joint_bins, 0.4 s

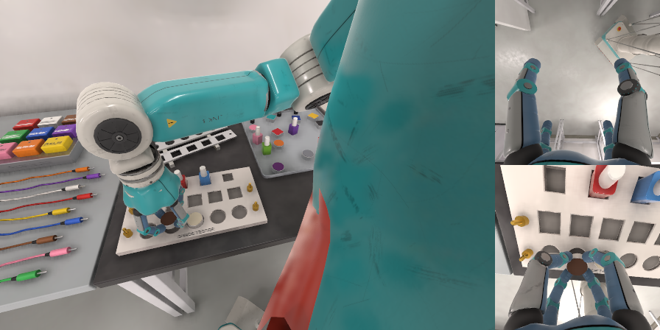R joints 28 30 -53 105 -141 94 57, 343 -160 44, 0 0 -100, -100 -8 0, 25, tips 0 -19 123, 18 0 123, 0 20 123, -20 0 123. L joints 92 99 -61 105 -64 111 -57, 349 442 527, 0 0 -100, 0 -100 0, 126, tips 0 73 123, 73 0 123, 0 -73 123, -73 0 123. Torso joints 500. Base. Head -60 45. Camera 117 -70 376, 35 -61 -71, -87 -50 0

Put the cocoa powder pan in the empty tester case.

126 126 124 118 124 120 125 21 128 128 128 128 128 128 128 128 128 128 128 128 128 128 128 128 128 128 128 255 128 128 128 128 128 128 128 128 128 128 128 128 128 128 128 128 128 128
